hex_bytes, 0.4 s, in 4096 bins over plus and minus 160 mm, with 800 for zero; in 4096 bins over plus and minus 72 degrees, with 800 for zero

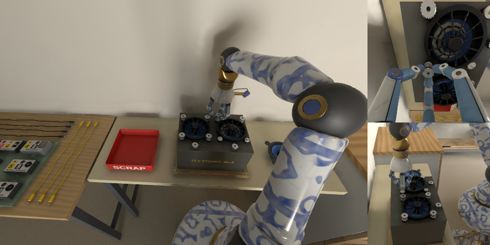R 156 485 508, 0 100 0, -54 0 -84, 19, tips 0 -18 146, 15 8 146, -15 8 145. Base. Camera 711, 0 73 69, 100 0 0

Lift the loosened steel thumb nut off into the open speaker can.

61A86A7C0801800BCAF88800800800800800800800800800800800800
